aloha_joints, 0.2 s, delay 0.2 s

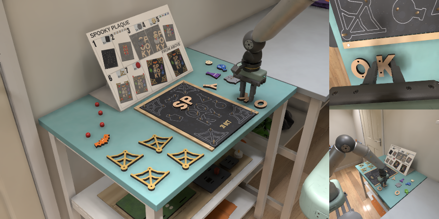R joints 37 40 23 109 -25 36 -87, 503 -161 818, 0 0 -100, 100 -3 0, 28. Torso joints 492. Base. Camera -42 883 1537, 56 -61 -56, -74 -67 -1
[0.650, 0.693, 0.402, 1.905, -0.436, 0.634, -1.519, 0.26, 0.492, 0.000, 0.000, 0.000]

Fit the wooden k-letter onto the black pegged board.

[0.578, 0.602, 0.387, 1.916, -0.342, 0.689, -1.314, 0.20, 0.492, 0.000, 0.000, 0.000]
